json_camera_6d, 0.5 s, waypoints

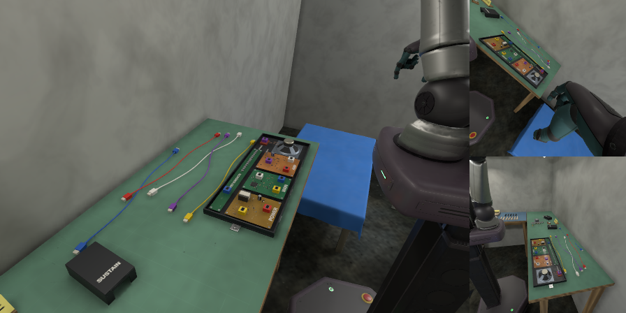R 578 -264 894, -5 87 49, -96 -17 20, 48, tips 15 2 125, 15 86 126, 6 43 74, -10 40 66, -21 39 60. Base. Camera 557, 4 -85 -53
{"arm": {"position": [0.578, -0.264, 0.894], "rotation": [-0.259, 0.464, -0.847, -0.965, -0.172, 0.200], "gripper": 0.048, "thumb": [0.015, 0.002, 0.125], "index": [0.015, 0.086, 0.126], "middle": [0.006, 0.043, 0.074], "ring": [-0.010, 0.040, 0.066], "little": [-0.021, 0.039, 0.060]}, "base": [0.000, 0.000, 0.000]}

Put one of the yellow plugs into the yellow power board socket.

{"arm": {"position": [0.436, -0.198, 0.853], "rotation": [-0.280, 0.311, -0.908, -0.953, -0.200, 0.226], "gripper": 0.023, "thumb": [0.015, 0.020, 0.125], "index": [0.015, 0.069, 0.126], "middle": [0.006, 0.044, 0.075], "ring": [-0.009, 0.040, 0.066], "little": [-0.021, 0.038, 0.060]}, "base": [0.000, 0.000, 0.000]}
